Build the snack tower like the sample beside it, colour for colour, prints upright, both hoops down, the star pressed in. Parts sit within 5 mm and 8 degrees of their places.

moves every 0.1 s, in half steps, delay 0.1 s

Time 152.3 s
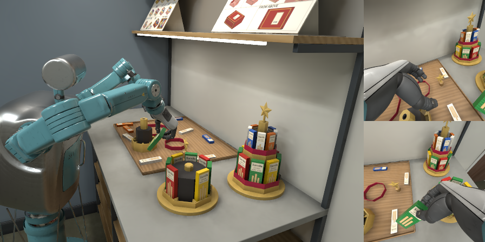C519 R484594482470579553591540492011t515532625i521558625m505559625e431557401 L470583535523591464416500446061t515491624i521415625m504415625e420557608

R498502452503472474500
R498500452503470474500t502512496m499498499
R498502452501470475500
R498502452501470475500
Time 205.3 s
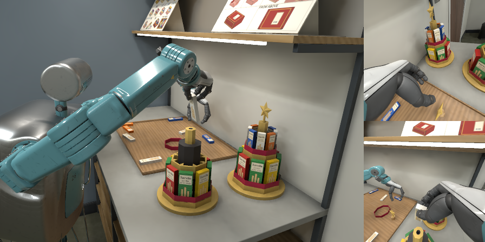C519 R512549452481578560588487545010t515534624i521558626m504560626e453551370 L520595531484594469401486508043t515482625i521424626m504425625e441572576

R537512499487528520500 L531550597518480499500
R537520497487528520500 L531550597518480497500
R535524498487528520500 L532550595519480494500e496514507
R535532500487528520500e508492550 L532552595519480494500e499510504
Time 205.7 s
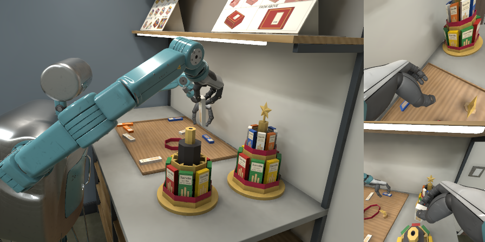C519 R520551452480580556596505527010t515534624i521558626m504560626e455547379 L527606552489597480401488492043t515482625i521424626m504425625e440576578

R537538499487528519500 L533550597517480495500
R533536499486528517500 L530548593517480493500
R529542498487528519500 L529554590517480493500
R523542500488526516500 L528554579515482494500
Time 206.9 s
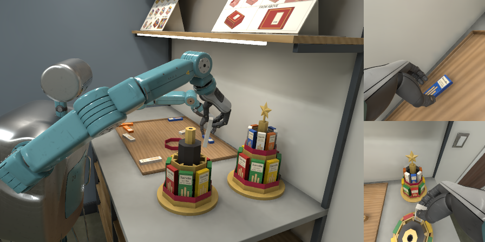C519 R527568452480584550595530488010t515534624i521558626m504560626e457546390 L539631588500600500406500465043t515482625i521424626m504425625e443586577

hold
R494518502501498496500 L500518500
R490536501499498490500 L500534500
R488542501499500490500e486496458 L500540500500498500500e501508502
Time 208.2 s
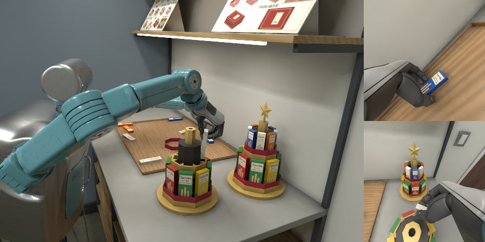C519 R524580452485586549597523489010t515534624i521558626m504560625e455546381 L539638587500600500407500464041t515481625i521425626m504425625e443588578

R500516500 Lt500495500i500506500m500505500
R500512500 Lt500496500i500506500m500505500
Lt500496500i500507500m500505500
Lt499500500i500507500m500505500
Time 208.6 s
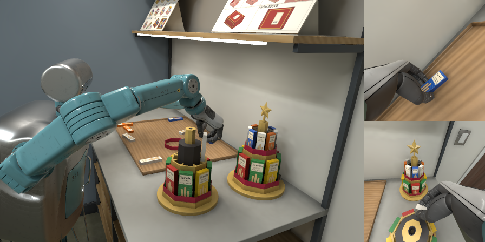C519 R523582452487586550597522489010t515533625i521557626m504560625e454546379 L539638587500600500407500464027t515474625i521432626m504432625e443588578

Lt500496499i500503499m500500499
Lt500491498i500504498m500501499
R500504500 Lt501486497i500505498m500501499
R502508499504500499500 Lt501488497i500506498
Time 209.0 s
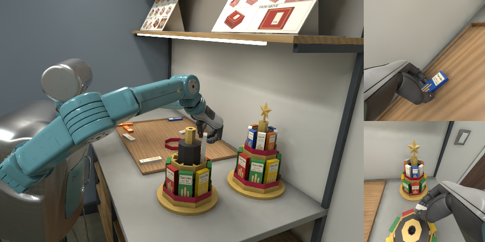C519 R523583452486586550597522489010t515533625i521557626m504560625e454547379 L539638587500600500407500464025t515474625i521435626m504434625e443588578

R504514499 Li500508498m500504499
R502514499
R500512500
hold
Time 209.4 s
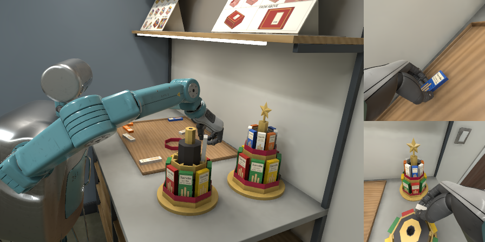C519 R524585452487585551597522489010t515533625i521557626m504560625e455548378 L539638587500600500407500464023t515472624i522435626m504434625e443588578

hold
hold
R502500499t500505499i500496499m500498500 L499476496498502501500
Rt501500500i500499500m500499500 L495450489496504501500
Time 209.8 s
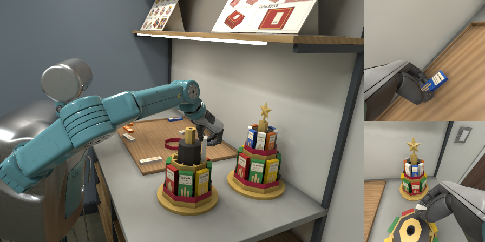C519 R524586452487585551597521489010t515533625i521557626m504560625e455548377 L538638587500600500407500464023t515472624i522435626m504434625e443588578

R502500499t500499500i500501500m500501500 L483434470489510505500
R502500501t500499500i500502500m500502500 L472434448482516509500
R504496501t500498500i500503500m500503500 L464434434478522509500
R506490500t500498500i500503500m500503500 L460436428476524509500
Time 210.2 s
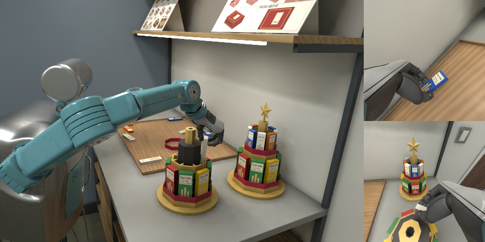C519 R524585452487585551597522489014t515531625i521559626m504561625e455548378 L534625579495599491404493473023t515472624i522435626m504434625e441583579

R513474500502498499500t500492500i500510500m500508500 L459438425474524510500
R520460504501494498500t500492500i500511500m500508500 L458442423471524508500e487482506
R509456516502486493500 L458444423469524507500e487484506
R488458529503476489500 L456444423469524507500
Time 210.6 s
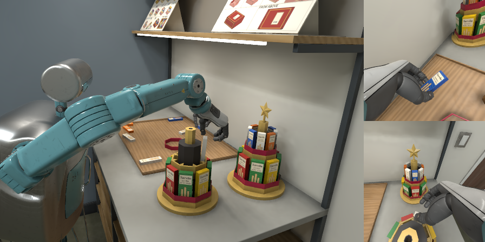C519 R527579453486585551598520492030t515524625i521569626m503569625e456548380 L525612563487596474402484492023t515472624i522435626m504434625e438580581

R471464536504470486500i500501500 L456444421468524505500
R466470539506468484500 L458444421468522503500
R462474540506468484500m501500500e496498493 L458444423468522503500t502489497i499507498
R460476541506468486500e496500495 L458446423468522503500
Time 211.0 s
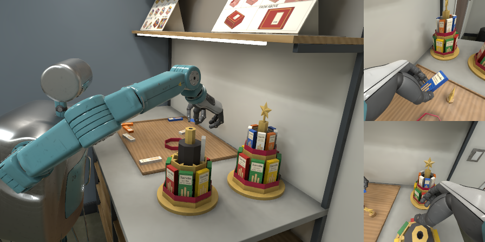C519 R521572460484585551599510514033t515523625i521571626m503570626e456548381 L516600546478587456402482512023t515472624i522435626m504434625e436579582

R459476539508466485500e501502496 L458446421467522501500
R461478539508466485500e505508496 L458446421466520499500
R459476539508468485500 L458446423468518499500
R460478541506468486500 L460448426468518499500e493504504
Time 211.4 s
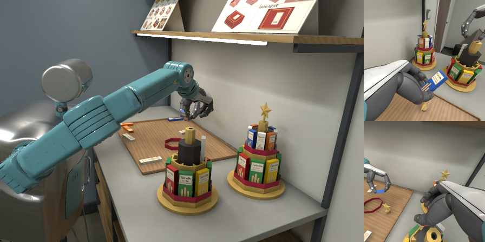C519 R513567469481584551593498538033t515522625i521571626m504570626e456548380 L506588528470575442406487531023t516472624i521435626m504434625e435579583

R460478541508468485500 L463452432468516499500e493502504
R460478541509466487500 L465456437470514498500
R459478539509466487500 L469462445474510497500
R460478541508468485500 L476468453479508498500
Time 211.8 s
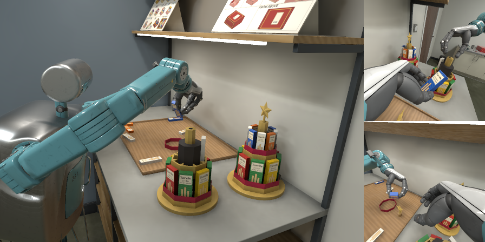C519 R504562477478584550580486558033t515522625i521571626m504570626e458551381 L498577514464562431410496543023t516472624i521435626m504434625e434580583

R460478541508468485500 L486480473487506498500
R460478541509468487500 L495492489
R462480542509468487500
R462482542511468486500
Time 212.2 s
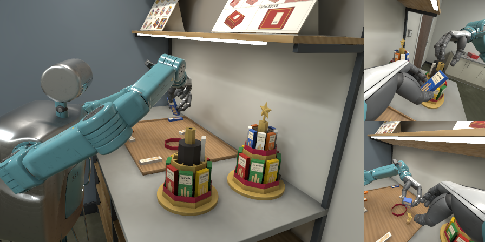C519 R496558486475583550563475574033t515522625i521571626m504570626e461554385 L495574509462557427411501546023t516472624i521435626m504434625e434581584

R464488542509470487500e510510528
R474496539507476489500
R487512535506484492500
R501528531503492497500
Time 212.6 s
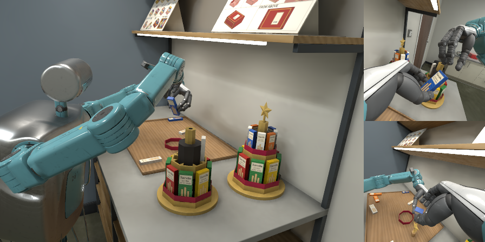C519 R489556495473583549544465583033t515522625i521571626m504570626e464556391 L495574509462557427411501546023t516472624i521435626m504434625e434581584

R505524517
hold
hold
hold
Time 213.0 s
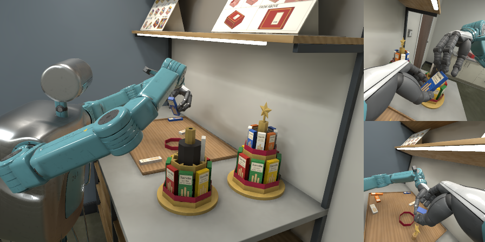C519 R490559498473582549542464583033t515522625i521571626m504570626e466559394 L495574509462557427411501546023t516472624i521435626m504434625e434581584

hold
R507512508501502504500t501507500i500492500m500494500
R513524515502502508500
R513526515502502506500t500507499i500492499 Lt500490498
R507516510t500506499i500492499m500494499
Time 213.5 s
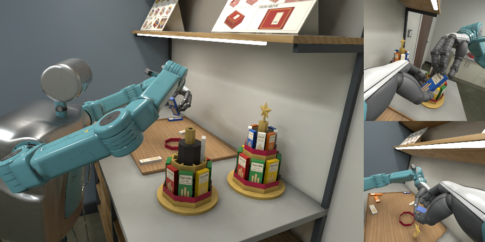C519 R491562499471581550544465583024t515527625i521566626m504566626e467560395 L495574509463557427411501546023t516472624i521435626m504434625e434581584

R502508506t500505500i500493500m500494500
Rt500503500i500495500
Rt500499500i500494500m499500500
Rt500503499i500498499m500499499
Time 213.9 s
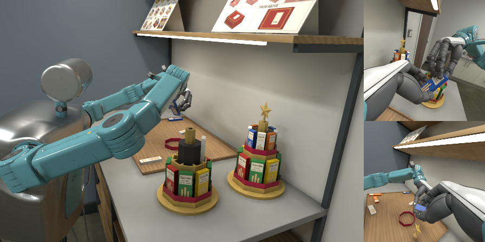C519 R492564501471581551545465582013t515531625i521558626m504561626e467562396 L495574509463557427411501546023t515472624i521435625m504434625e434581584

Rt501508498i499496498m500498499
Rt501513496i499495497m500497498
Rt501511497m500497499
Ri500493498m500496499
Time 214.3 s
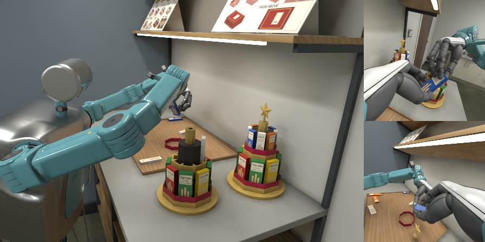C519 R492564501471581551545465582011t515532624i521558625m504561625e467562396 L495574509463557427411501546023t515472624i521435625m504434625e434581584

hold
B500500504
B500500515
B500500531
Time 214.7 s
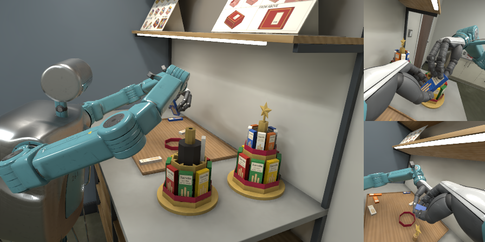C519 R492564502470581551544465582011t515533624i522557626m504560625e468562396 L495574510463557427411500545023t515472624i521435625m504434625e434581584

B500500546
B500500558
B500499565
B500499569
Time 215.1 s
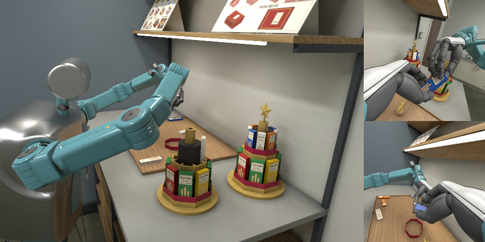C519 R484564520463581546531465588011t515533624i522557626m504560625e475562410 L486574529474557422405500531023t515473624i521435625m504434625e417581592

B500500568
B500500562
B500500553
B500500540
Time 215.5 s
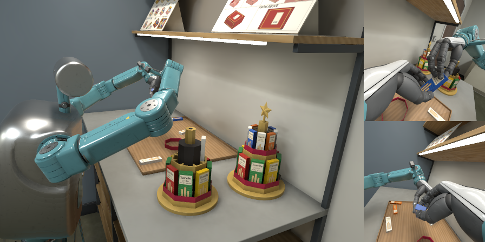C519 R470564542455581537513465593011t515533624i522557626m504560625e483562433 L470574551490557419401501512023t515473624i521435625m504434625e390581599

B500500525
hold
hold
Lt501489497 B500500500
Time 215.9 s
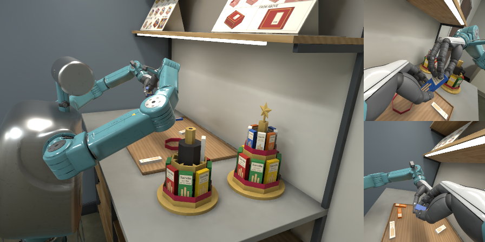C519 R464564548452581534507465593011t515533624i522557626m504560625e485562443 L464574557496557418400501506023t515473624i521435625m504434625e378581601

Lt501495499i500503499m500502499
R499498502 L499498502t500501500i500499500m500499500
R500496500 L500496500
R501494496 L501494502t500502500i500498500m500498500
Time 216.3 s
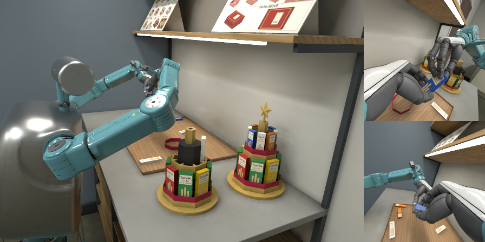C519 R464564549452581534507465593011t515533624i522557626m504560625e485562443 L464574557496557418400501506026t515474625i521434626m504433625e378581600

R507486481498502501500 L501490518503502497500t500502500i500498500m500498500
R516478464495506504500 L503488530508504491500t500503500i500497500m500496500
R534482444491512505500 L505504511514510485500t500508500i500492500m500492500
R549492431487516506500 L507526481522516481500t500507500
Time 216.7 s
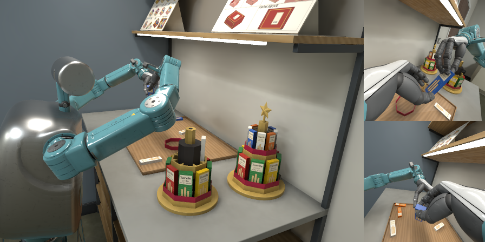C519 R467561543452581534511467594010t515533624i522557626m504560625e485560440 L465572561497560420400505508031t515476625i521431626m504430625e379580600

R560498426484518509500e508490435 L507542460525520480500t500505500
R561500426482520509500e503486441 L507546454525520478500
R561502426482520509500e501490441 L505550453525520480500
R564504427482522509500e501494446 L505550453525520480500
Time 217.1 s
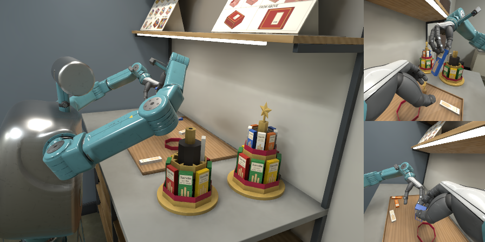C519 R479560528452582531525479594010t515533624i522557626m504560625e487558427 L466581554497574433404517523043t515482625i521424626m504424625e381582600

R565506424482522509500e499496448 L507550452524522482500
R563506425481520508500e497496455 L506550450524524482500
R564506427481520508500 L506550450525524484500
R564504427481522508500 L506552450525524484500
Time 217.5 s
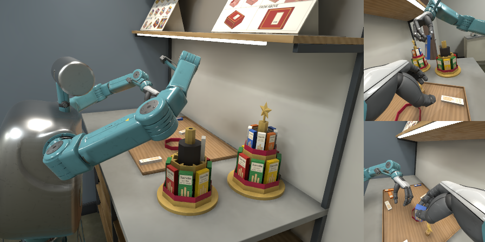C519 R492562512451582528541493591010t515533624i522557626m504560625e487557416 L467592544497585448412523542043t515482625i521424626m504424625e384585600

R564506427481522508500 L506552450525526486500
R564506427481522506500 L506550450526526488500e534496488
R564506427481522506500 L506550450526526488500
R563504425481520508500e492490486 L504550451526526488500
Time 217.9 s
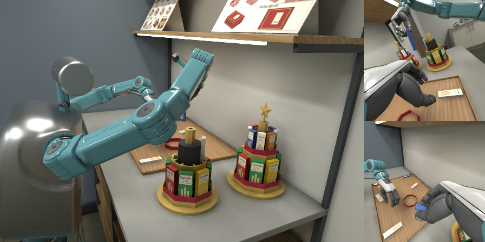C519 R506563496451583525555508583010t515533624i522557626m504560625e486557409 L469603534498594465424521562043t515482625i521424626m504424625e391586598

R563506425481520508500e493490492 L506554450525526493500
R561506426481522506500e494490493 L506552450525526493500
R558508427481522506500 L506552450526528495500
R550508431483520505500 L505552453524526495500
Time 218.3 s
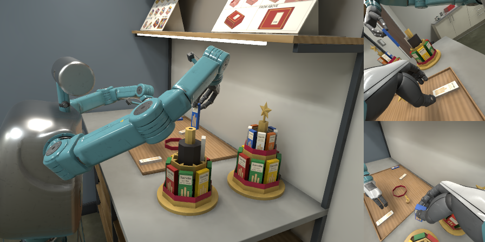C519 R519564480450584522566521572010t515533624i522557626m504560625e484556406 L470615524499599483439513578043t515482625i521424626m504424625e399586594

R542512438485516505500 L507554458522524496500
R529514443487512504500m500496498 L504550463518520497500
R506516457492508502500 L501548477512512499500
R488516472 L501544489506506500500
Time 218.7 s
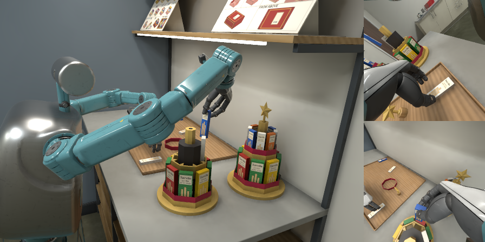C519 R526567467449584519573531561010t515533624i522557626m504560625e484556406 L471626517500600498453502588043t515482625i521424626m504424625e409587588

R486512487 L501528496
hold
R498500501
hold
hold
